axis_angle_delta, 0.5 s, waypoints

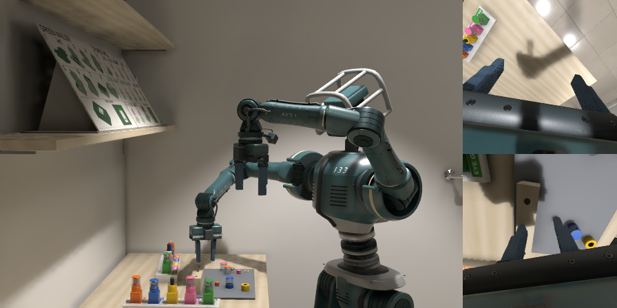R 382 -370 965, 0 -1 -100, -99 15 0, 43. L 488 130 1289, 0 0 -100, 0 100 0, 110. Base. Camera 1217 1366 1485, -48 -88 -7, -88 48 0

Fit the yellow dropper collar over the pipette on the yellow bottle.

right position: -4.5 6.7 -1.6; rotation: 0.01 0.01 1.00 35.2
base: 0.0 0.0 0.0
